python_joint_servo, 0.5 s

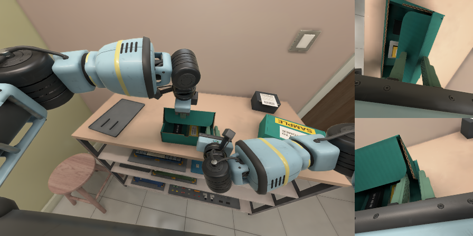R joints 107 26 -112 126 -3 -104 113, 523 -103 104, 97 -9 -23, -10 -99 -5, 21. L joints 128 16 -95 94 83 -83 -12, 548 20 164, 33 0 -94, 94 -1 33, 30. Torso joints 418. Base. Head 6 44. Camera 189 8 479, 71 7 -70, 10 -99 0
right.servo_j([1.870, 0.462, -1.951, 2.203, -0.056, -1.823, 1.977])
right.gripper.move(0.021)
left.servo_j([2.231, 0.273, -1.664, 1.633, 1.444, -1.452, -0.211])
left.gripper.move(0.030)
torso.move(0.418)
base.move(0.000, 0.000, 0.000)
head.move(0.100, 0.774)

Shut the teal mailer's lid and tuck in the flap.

right.servo_j([1.950, 0.566, -1.867, 2.344, 0.199, -1.763, 1.823])
right.gripper.move(0.022)
left.servo_j([2.217, 0.277, -1.687, 1.669, 1.383, -1.420, -0.170])
left.gripper.move(0.025)
head.move(0.100, 0.772)
